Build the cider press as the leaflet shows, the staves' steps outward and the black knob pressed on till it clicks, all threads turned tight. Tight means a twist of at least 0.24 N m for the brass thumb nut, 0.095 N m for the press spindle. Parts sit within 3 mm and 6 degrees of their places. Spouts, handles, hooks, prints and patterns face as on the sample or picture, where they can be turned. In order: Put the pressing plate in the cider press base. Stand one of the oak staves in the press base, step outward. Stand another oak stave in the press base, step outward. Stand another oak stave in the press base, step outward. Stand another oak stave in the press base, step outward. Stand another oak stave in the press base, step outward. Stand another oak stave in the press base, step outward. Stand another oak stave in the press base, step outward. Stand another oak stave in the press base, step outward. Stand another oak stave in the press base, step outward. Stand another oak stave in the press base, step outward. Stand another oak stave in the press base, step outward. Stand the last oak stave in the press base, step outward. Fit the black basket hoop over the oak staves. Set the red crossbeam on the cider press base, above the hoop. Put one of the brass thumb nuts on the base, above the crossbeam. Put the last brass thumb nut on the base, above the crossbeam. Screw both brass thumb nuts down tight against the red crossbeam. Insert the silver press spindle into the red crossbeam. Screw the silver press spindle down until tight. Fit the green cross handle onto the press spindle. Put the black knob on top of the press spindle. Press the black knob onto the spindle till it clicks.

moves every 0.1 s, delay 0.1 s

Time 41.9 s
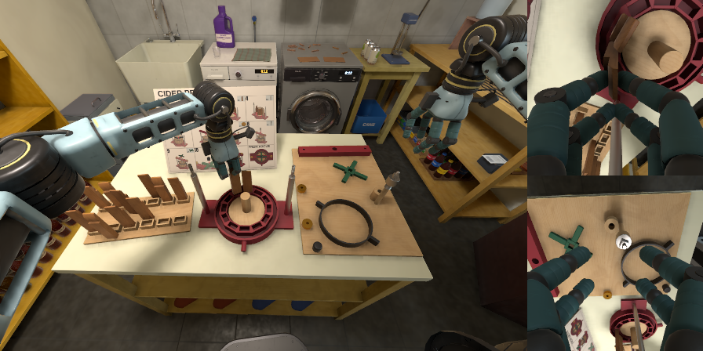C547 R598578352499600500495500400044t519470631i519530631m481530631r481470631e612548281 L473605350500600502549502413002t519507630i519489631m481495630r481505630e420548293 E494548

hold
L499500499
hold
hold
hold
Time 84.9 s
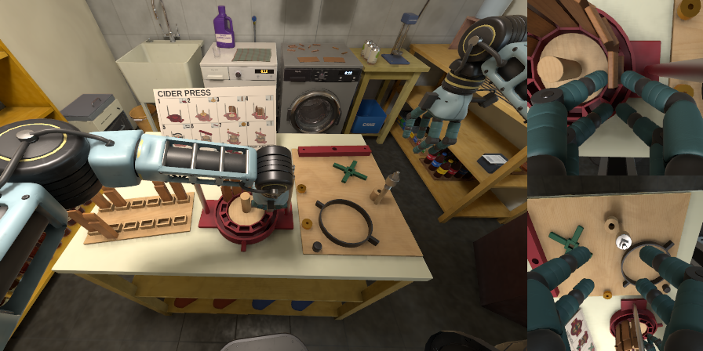C547 R598578353499600500495499400044t519470631i519530631m481530631r481470631e611548281 L502613331499593536600502498012t519514631i519485631m481489631r481509631e430543295 E494548

L499497499t500503500i500498500m500494500r500507500
L499487499
L497475500500499499500t500503500i500498500
L490459503499493497500
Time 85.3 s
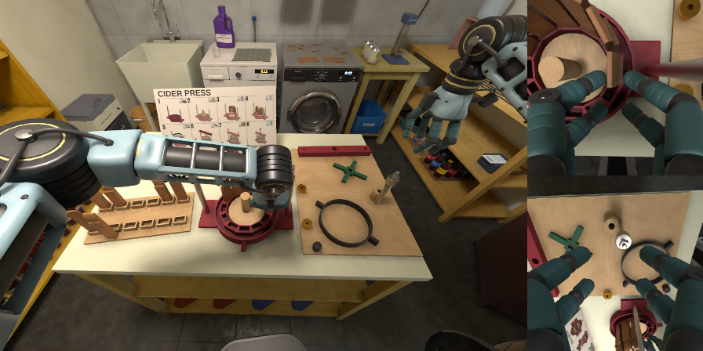C547 R598578353499600500495500400044t519470631i519530631m481530631r481470631e611548281 L502612331499593536600502498016t519516631i519484631m481484631r481516631e430543295 E494548

L479450508497486495500
L462451518494473491500
L447459526492462487500e466488489
L437468531490454485500
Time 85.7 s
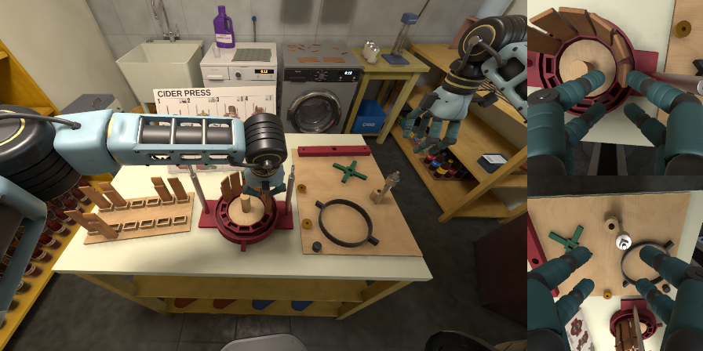C547 R598578353499600500495500400044t519470631i519530631m481530631r481470631e611548281 L497598334499594534599497511019t519518631i519483631m481483631r481517631e424538293 E494548

L432472533490450486500
L431473532489449488500
L430474530489448489500
L429473527489448491500
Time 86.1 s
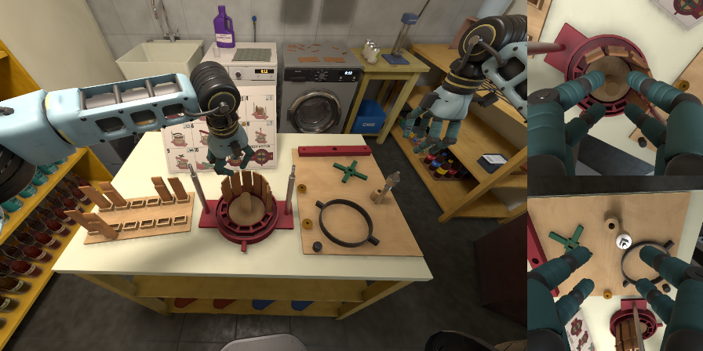C547 R598578353499600500495500400044t519470631i519530631m481530631r481470631e612548281 L476588345500597522578486562019t519518631i519483631m481483631r481517631e413536289 E494548

L428474523489448493500
L426477514489448495500
L427485505490450496500
L439511498492460498500
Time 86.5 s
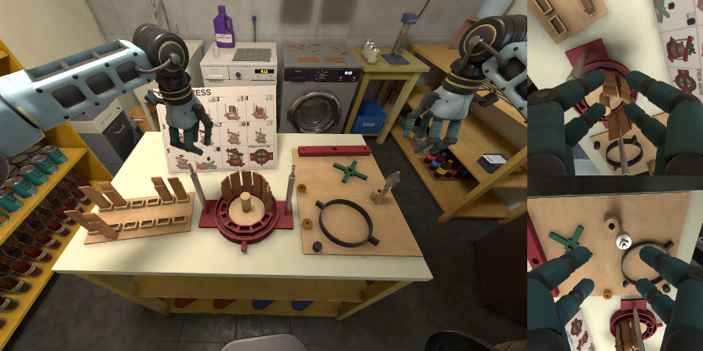C547 R598578352499600500495500400044t519470631i519530631m481530631r481470631e612548281 L453579353500600509528491596019t519518631i519483631m481483631r481517631e407534286 E494548

L455539496494471500500
L475562496
L489569497498493501500
L497561498
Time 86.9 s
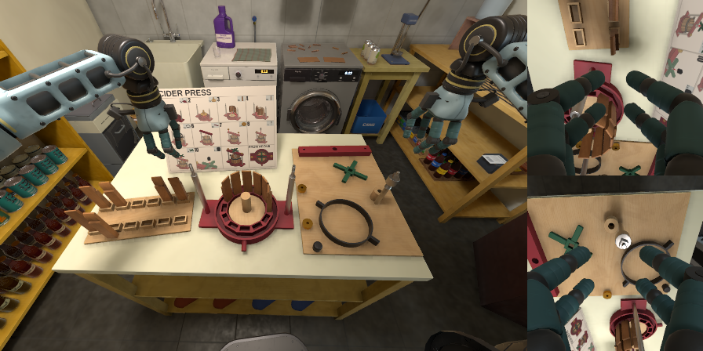C547 R598578353499600500495500400044t519470631i519530631m481530631r481470631e612548281 L437587352501600501490499599019t519518631i519483631m481483631r481517631e402539284 E494548

L500547498
L500527498501500500500
hold
L499503498
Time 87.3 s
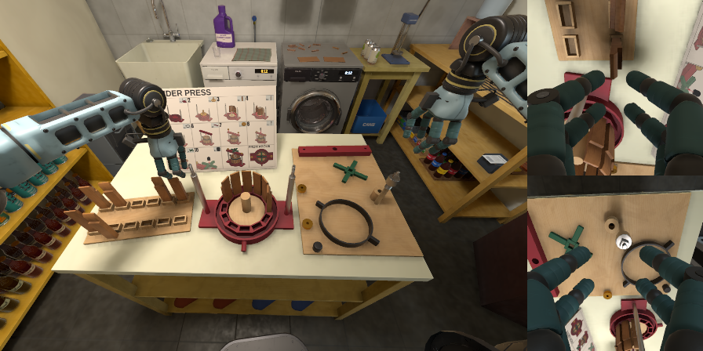C547 R598578352499600500495500400044t519470631i519530631m481530631r481470631e612548281 L436605352500600500488500599019t519518631i519483631m481483631r481517631e400546284 E494548

hold
hold
hold
L499507499500498500500
L499515499500497500500t500496500i500505500m500504500r500496500
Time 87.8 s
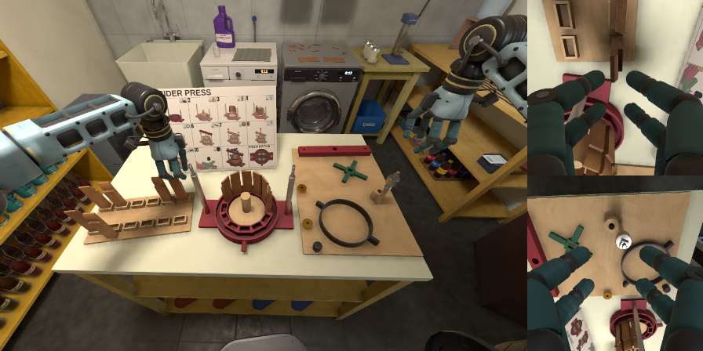C547 R598578352499600500495500400044t519470631i519530631m481530631r481470631e612548281 L436606352500600501488499599019t519518631i519483631m481483631r481517631e400546283 E494548

L499521499500497500500
L499521499500498500500t500496500i500505500r500496500
L499515499t500496500i500505500m500504500r500496500
Lt500496500i500505500m500504500r500496500
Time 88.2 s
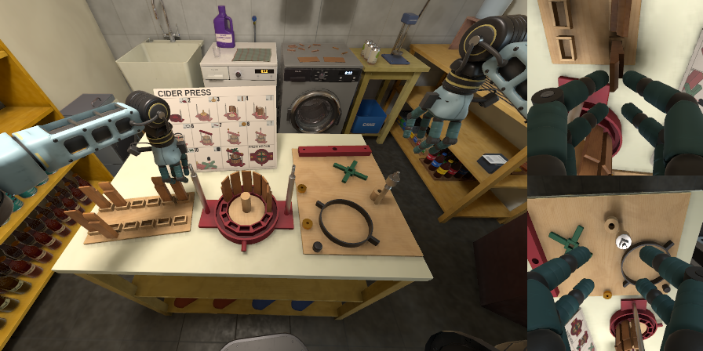C547 R598578352499600500495500400044t519470631i519530631m481530631r481470631e612548281 L436611352500600500485500599011t519514631i519487631m481486631r481514631e400549284 E494548

Lt500496500i500505500r500496500
Lt500501500i500501499m500504500r500496500
Lt500501500i500500499m500504500r500496500
Lr500496500
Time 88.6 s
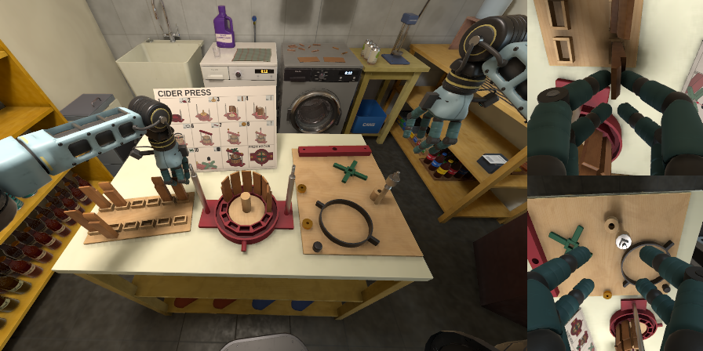C547 R598578352499600500495500400044t519470631i519530631m481530631r481470631e612548281 L436613352500600500485500599006t519512631i519490632m481490631r481510631e400549284 E494548

Lm500504500r500496500
L499498498t500499500i500501500m500501500r500499500
L499488498t500493497i500510496m500508496r500492496e501491500
L500477495500501500500t500488494i500518491m500517491r500483490e499488499
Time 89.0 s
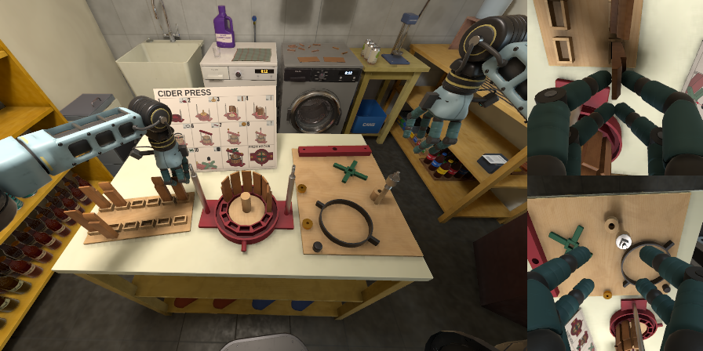C547 R598578352499600500495499400044t519470631i519530631m481530631r481470631e612548281 L435614352500600500485500599007t519513631i519489631m481493631r481507631e400549284 E494548

L500471480500507500500t500485492i500523487m500522487r500478486e487484489
L500472461500514500500i500522488r500479488
L499481442500521500500t500487494
L500488430500527500500m500520488r500480488
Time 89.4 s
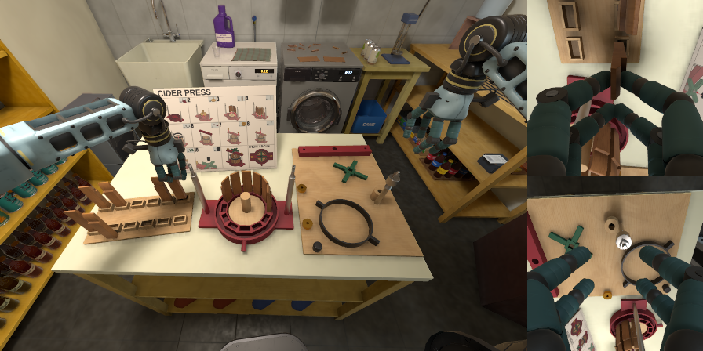C547 R598578352499600499495499400044t519470631i519530631m481530631r481470631e611548281 L436606347500600501491499600003t519510630i519491630m481494630r481505630e396545280 E494548

L507494426499534501500
L517496429499542501500
L533496443498550501500
L546496460498556501500
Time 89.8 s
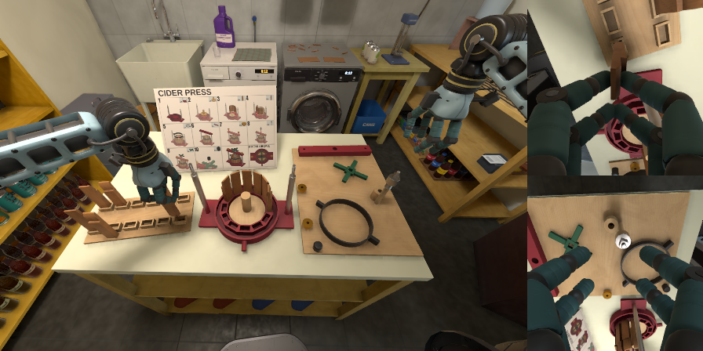C547 R598577353499600500495499400044t519470631i519530631m481530631r481470631e612548282 L438602325499600502526498597003t519510630i519491630m481495630r481505630e385543269 E494548

L559495480498560501500e525494529
L567495494498562501500
L571495505498561500500
L573495512499560500500
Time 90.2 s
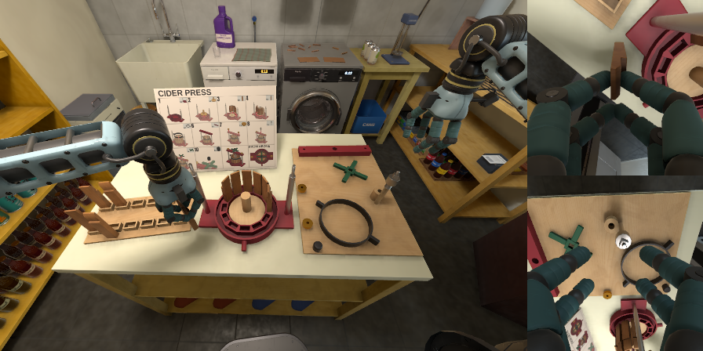C547 R598578353499600500495500400044t519470631i519530631m481530631r481470631e612548282 L455601316498600501579501561003t519510630i519491630m481495630r481505630e391542275 E494548

L575495516499560500500
L575494518500559500500
L572495518500557500500
L565497516500552499500
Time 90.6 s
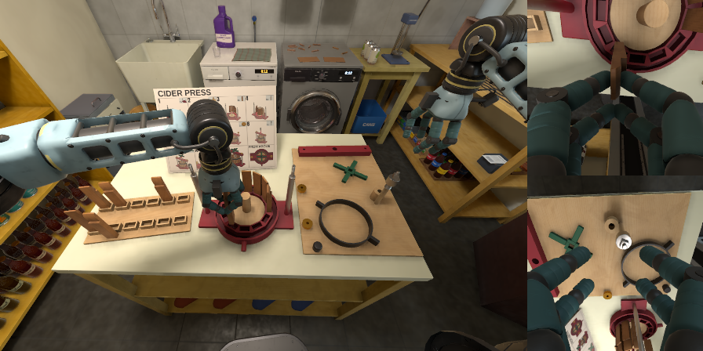C547 R598578353500600500495500400044t519470631i519530631m481530631r481470631e612548281 L479600321497600500600503498003t519510630i519491630m481495630r481505630e410542289 E494548

L548506511500538499500
L529513507500524499500
L513513503
hold
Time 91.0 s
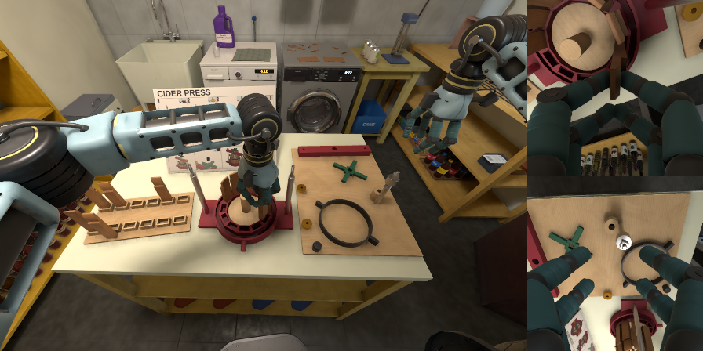C547 R598578352499600500495500400044t519470631i519530631m481530631r481470631e611548281 L496601325497600500587502451003t519510630i519491630m481495630r481505630e427543295 E494548

hold
hold
hold
L499500498
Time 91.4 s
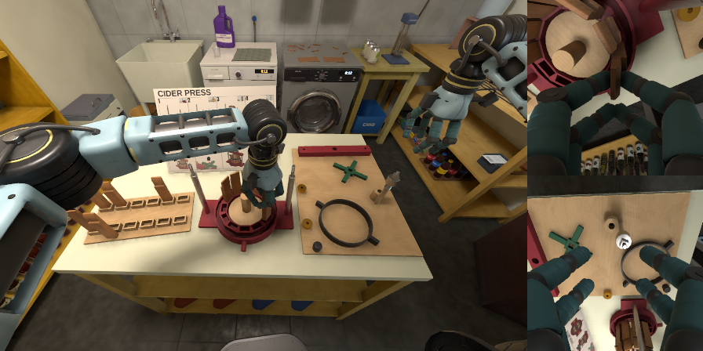C547 R598578352499600500495500400044t519470631i519530631m481530631r481470631e611548281 L498603326498600501586502448003t519510630i519491630m481495630r481505630e428545295 E494548

L498502498501500499500
L497503498i500523487
L497504498502500499500
L497504498
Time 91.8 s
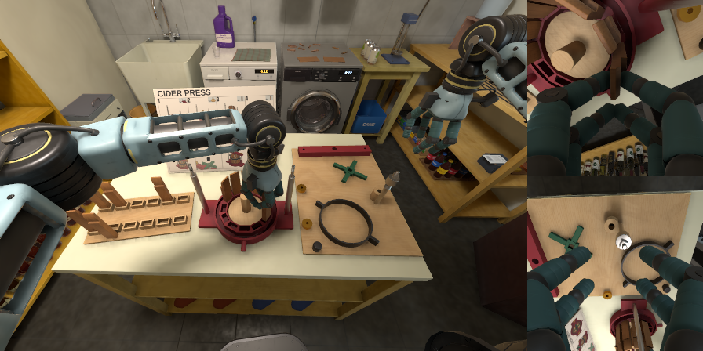C547 R598578352499600500495499400044t519470631i519530631m481530631r481470631e611548281 L497604326499600501586502448003t519510630i519491630m481495630r481505630e427545295 E494548

L498504498
L498505499
L499505499
L499504499
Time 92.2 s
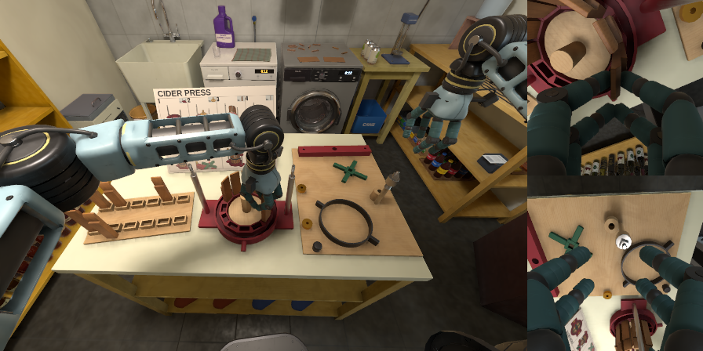C547 R598578353499600500495500400044t519470631i519530631m481530631r481470631e611548281 L497605326499600503586502448002t519510630i519491630m481495630r481505630e427545295 E494548

hold
hold
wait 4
L498499498
hold
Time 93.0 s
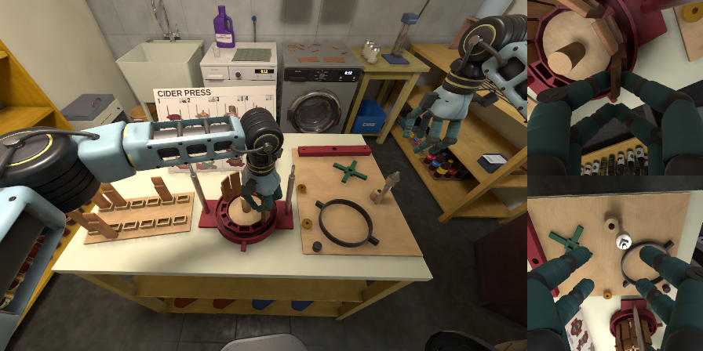C547 R598578352499600500495500400044t519470631i519530631m481530631r481470631e611548281 L497606326499600503586502448002t519510630i519491630m481495630r481505630e427546295 E494548

hold
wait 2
L499504499
L499509499
L499513499
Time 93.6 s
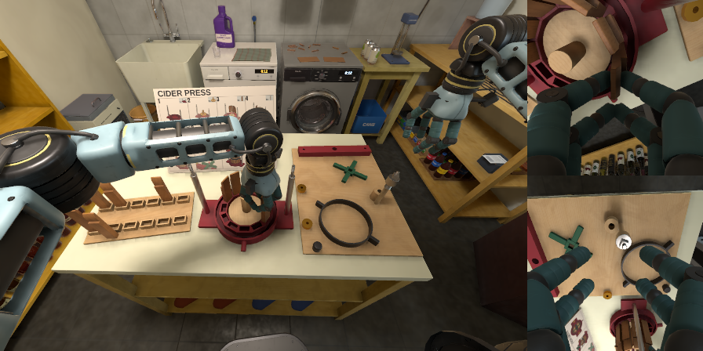C547 R598578353499600500495500400044t519470631i519530631m481530631r481470631e611548281 L497606326499600503586502448002t519510630i519491630m481495630r481505630e426546295 E494548

L499512499
L499509499
Lt500491497i500518491m500515492r500484492
Lt500497499i500506498m500505498r500495498
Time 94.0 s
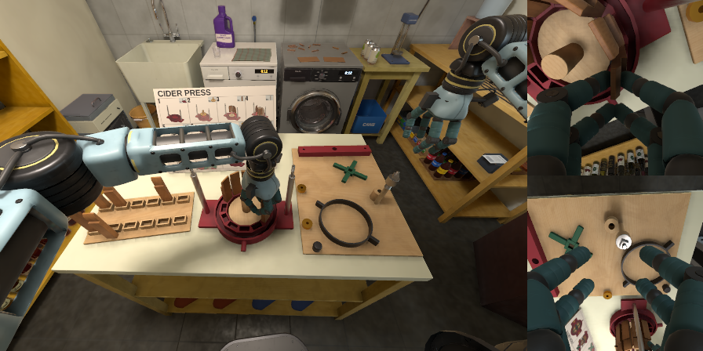C547 R598578352499600500495500400044t519470631i519530631m481530631r481470631e611548281 L497610326499600503586502448002t519510630i519491630m481495630r481505630e427548295 E494548

Lt500501500i500499500m500499500r500501500
Lt500503500i500497500m500497500r500503500
Li500497500m500497500
hold
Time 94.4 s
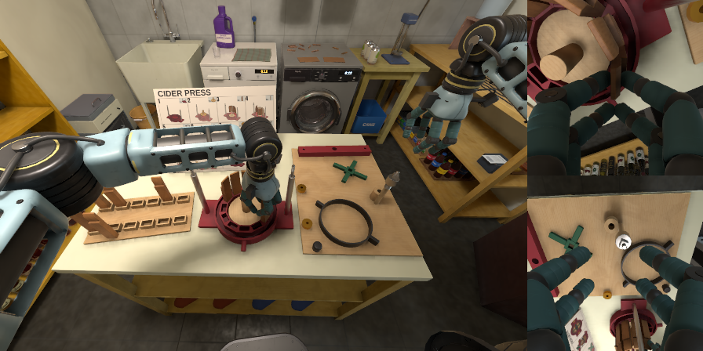C547 R598578353499600500495500400044t519470631i519530631m481530631r481470631e611548281 L497611326499600503586502448007t519512630i519489631m481492630r481507630e426548295 E494548

Lm500498500r500502500
Li500498500m500496500r500505500
L499497498t500503501i500495501m500493501r500508501
L499486499t500504501m500493501r500508501
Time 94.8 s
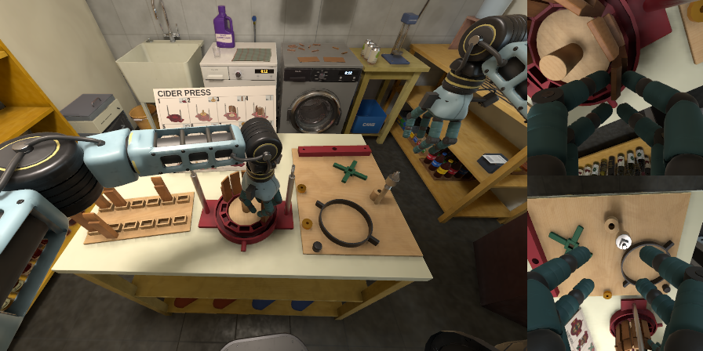C547 R598578353499600500495500400044t519470631i519530631m481530631r481470631e611548281 L497611326499600503586502448010t519513630i519487631m481489630r481511630e426548295 E494548

L497474498500499500500
L486462495500493501500i500498500
L471459491500484502500e476477492
L450469485500473504500m500499500e462480487
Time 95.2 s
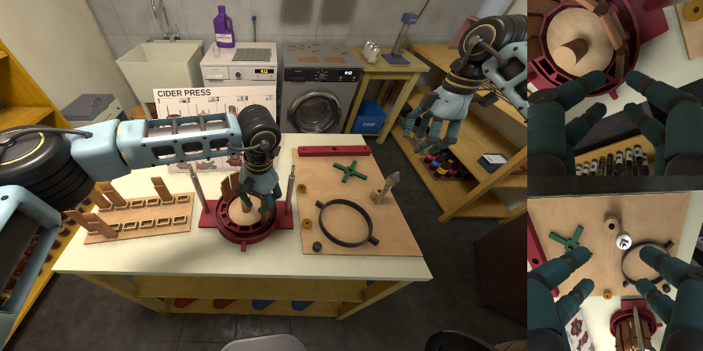C547 R598578352499600499495499400044t519470631i519530631m481530631r481470631e611548281 L495603325499600503587503452018t519517631i519483631m481483631r481517631e425545294 E494548

L433485481500464505500e451485481
L423498478500459506500
L418504478501456507500
L418505481502455507500
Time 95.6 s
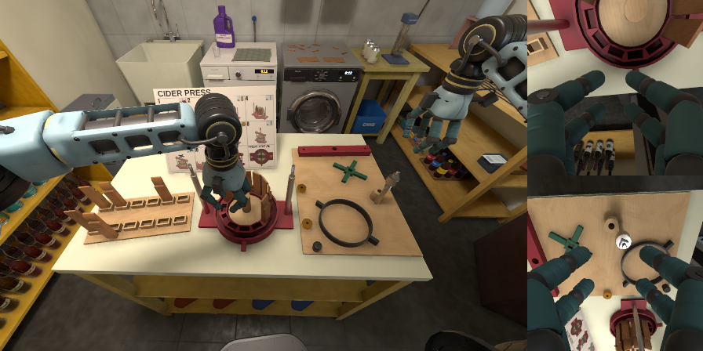C547 R598578353499600499495499400044t519470631i519530631m481530631r481470631e611548281 L474597320493600502599507488019t519517631i519483631m481483631r481517631e410539289 E494548

L417506486503454508500
L417506493504453508500
L417506501505452508500
L418506511506452508500
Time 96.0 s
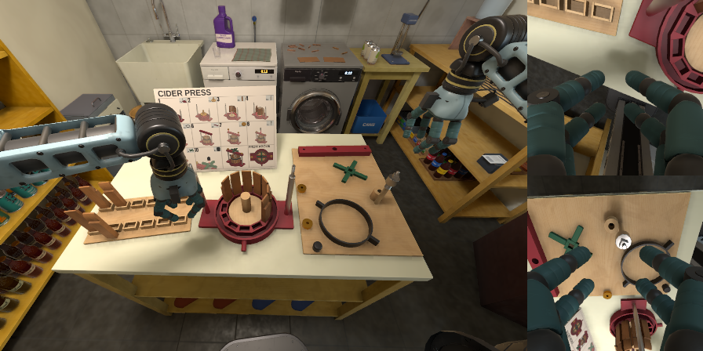C547 R598578353499600500495499400044t519470631i519530631m481530631r481470631e612548281 L447599316485599500591514539019t519517631i519483631m481483631r481517631e392540277 E494548

L419506521507452509500
L422506531508453509500e489502486
L426506538509454510500
L429506544511456510500
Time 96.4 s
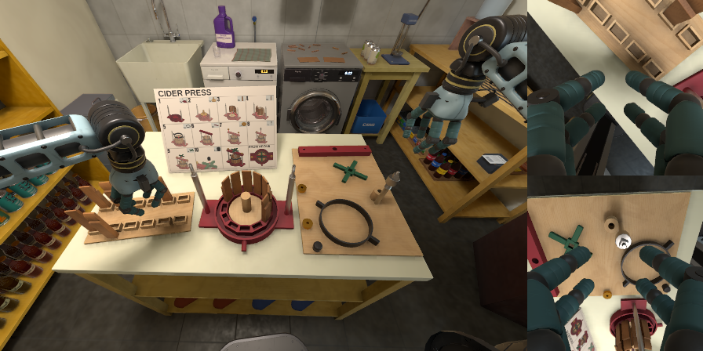C547 R598578353499600500495500400044t519470631i519530631m481530631r481470631e612548281 L422601323477597497556516581019t519517631i519483631m481483631r481517631e384542268 E494548

L431505547511457510500
L433505548512459510500
L437506546512461509500
L450511536510470508500
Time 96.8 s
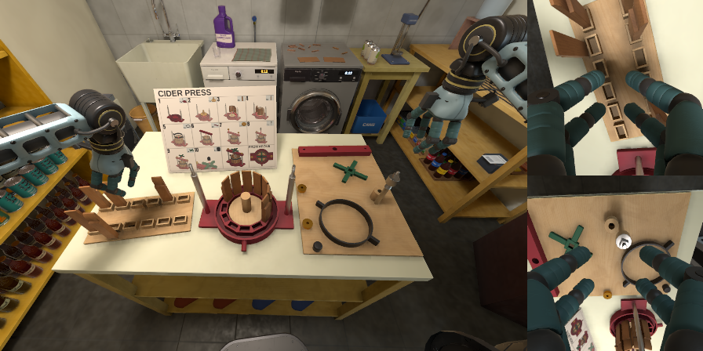C547 R598578353499600500495500400044t519470631i519530631m481530631r481470631e612548281 L400603339470595495511509599019t519517631i519483631m481483631r481517631e386543270 E494548

L466515524508479506500
L482514512
hold
L497503500
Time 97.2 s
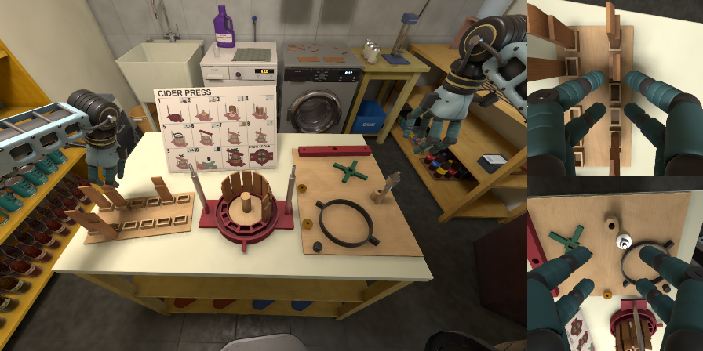C547 R598578352499600500495500400044t519470631i519530631m481530631r481470631e612548281 L389607347466594494487501599019t519517631i519483631m481483631r481517631e391545275 E494548

hold
hold
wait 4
L501499499
hold
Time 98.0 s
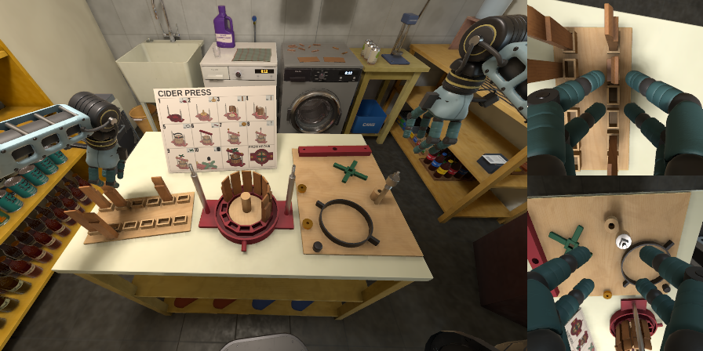C547 R598578352499600500495500400044t519470631i519530631m481530631r481470631e612548281 L388608347465594495486500599019t519517631i519483631m481483631r481517631e390545275 E494548

hold
L500500499
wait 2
L499508499
L499515499500499501500t500495500i500505500m500505500r500495500
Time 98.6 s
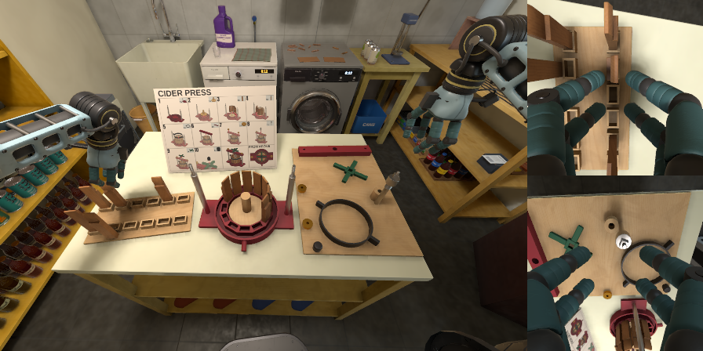C547 R598578352499600500495500400044t519470631i519530631m481530631r481470631e612548281 L388608347465594495487500599019t519517631i519483631m481483631r481517631e391546276 E494548

L500521499
L500521499t500495500i500505500m500505500r500495500
L500515498t500495500i500505500m500505500r500494500
L499508498t500495500i500505500m500505500r500495500
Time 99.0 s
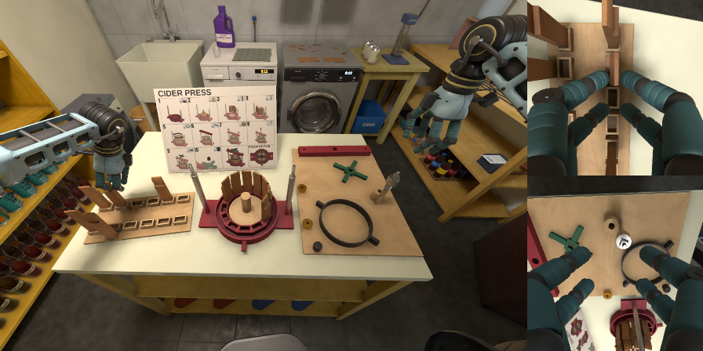C547 R598578352499600500495500400044t519470631i519530631m481530631r481470631e612548281 L388614347464593494486501599009t519512631i519487631m481487631r481513631e391548276 E494548

Lt500495500i500505500m500505500r500494500
Lt500501500i500500499m500505500r500494500
Lt500499500i500503499r500497500
Lt500492497i500512495m500508496r500492496
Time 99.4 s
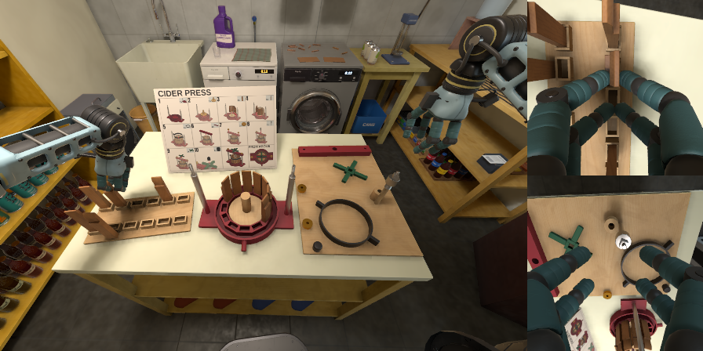C547 R598578353499600500495500400044t519470631i519530631m481530631r481470631e612548281 L388615347464593494486500599006t519510632i519488632m481492631r481507632e391549277 E494548

Lt500486494i500520491m500517491r500484491
L500498499t500482491i500525486m500522486r500478486
L500487499m500521487
L503475497500502499500i500525486r500479487
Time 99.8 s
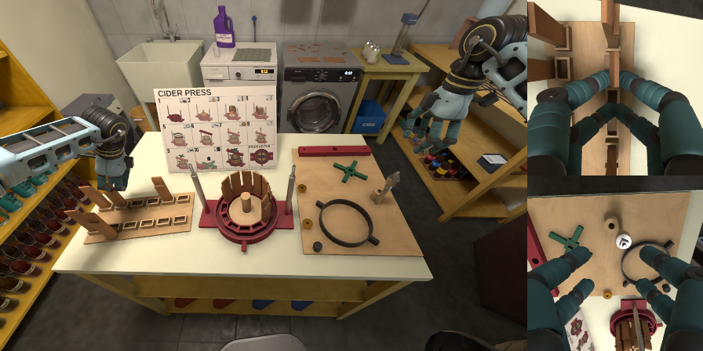C547 R598578352499600500495500400044t519470631i519530631m481530631r481470631e612548281 L388615347464593494486500599002t519508631i519490631m481494630r481505630e391549276 E494548

L518469486499512497500
L536472473498524494500
L553480461497535493500e478486472
L562487454497542492500
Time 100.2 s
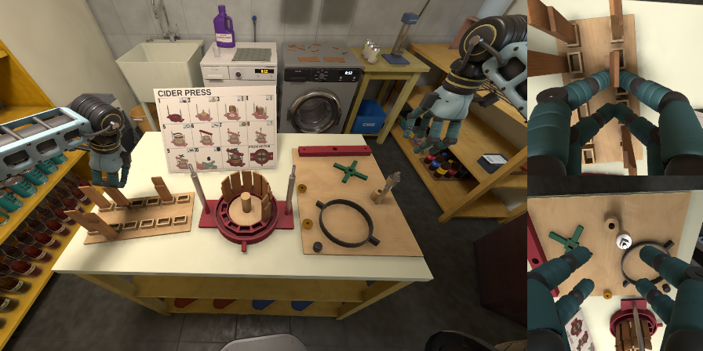C547 R598578352499600499495499400044t519470631i519530631m481530631r481470631e612548281 L395606343467594499501501600002t519508631i519490631m481495630r481505630e388545273 E494548

L567493451497545493500
L569495451498546494500
L570495454499547495500
L572495458501548497500
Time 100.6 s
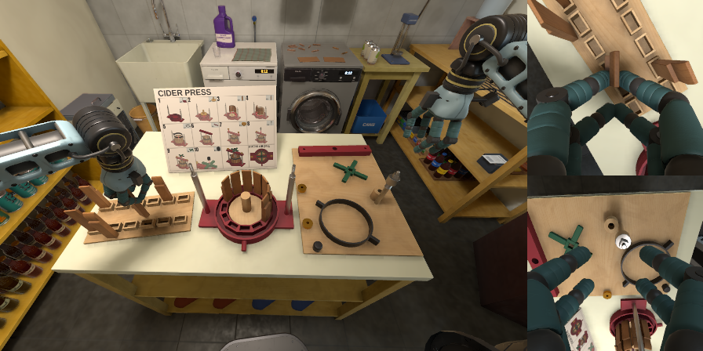C547 R598577353499600499495499400044t519470631i519530631m481530631r481470631e612548281 L417603328476596512549502587002t519508631i519490631m481495630r481505630e382542264 E494548

L575495465502550498500
L577495475503550500500
L577495494504547501500e526492534
L575496514505543502500e535490542
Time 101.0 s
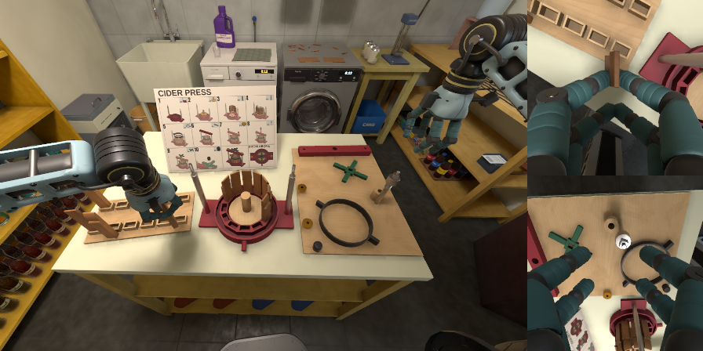C547 R598577353499600500495500400044t519470631i519530631m481530631r481470631e612548282 L441602318487596525588500548002t519508631i519490631m481495630r481505630e382542265 E494548

L570497533505538503500
L562499541505533503500
L545506535505523502500
L528513523504515500500
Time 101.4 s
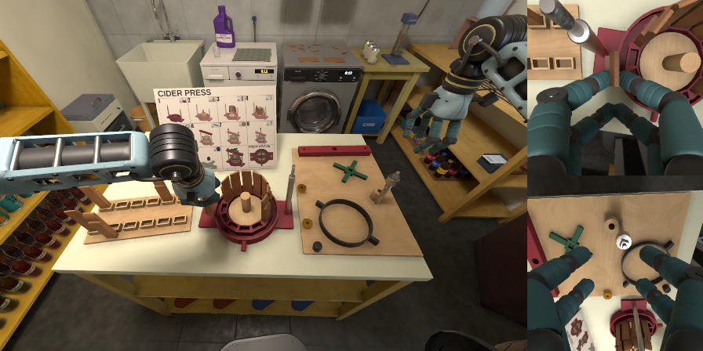C547 R598578353499600500495500400044t519470631i519530631m481530631r481470631e611548281 L463601328495594533600503508002t519508631i519490631m481495630r481505630e394539278 E494548

L513513511
hold
L501503500
hold
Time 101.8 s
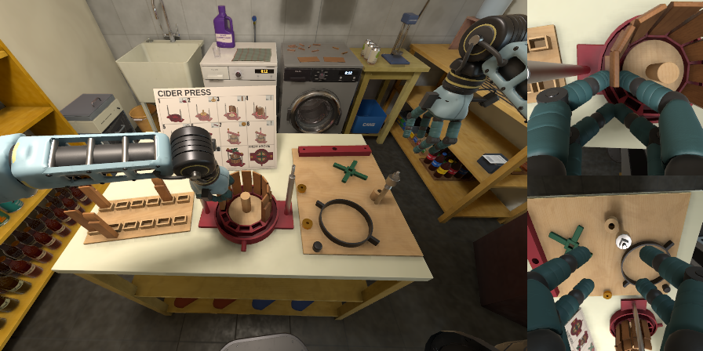C547 R598578352499600500495500400044t519470631i519530631m481530631r481470631e612548281 L469605333498593536600502499002t519508631i519490631m481495630r481505630e400541283 E494548

hold
hold
L499501498
L498502497501501499500
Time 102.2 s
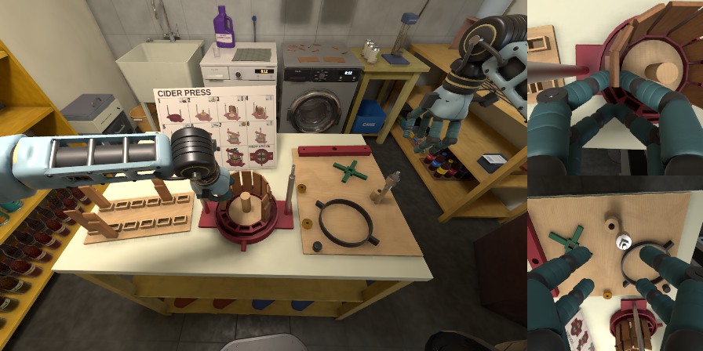C547 R598578353499600500495499400044t519470631i519530631m481530631r481470631e611548281 L469605333498593536600502499002t519508631i519490631m481495630r481505630e400541283 E494548

L498504496
L498505497501501499500
L499506497
L499506498
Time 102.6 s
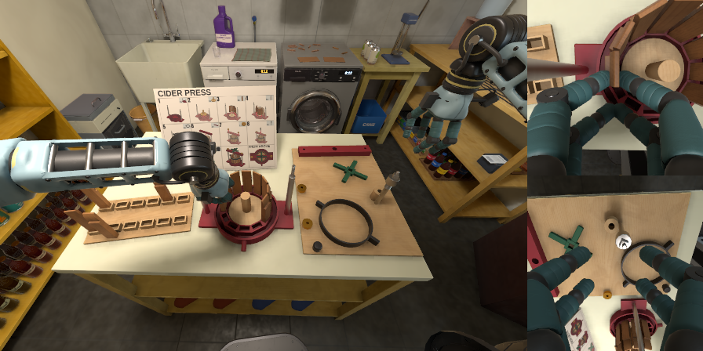C547 R598578353499600500495500400044t519470631i519530631m481530631r481470631e612548281 L469606332499593537600501498002t519508631i519490631m481495630r481505630e399542283 E494548

L499504499
L499502499
hold
hold
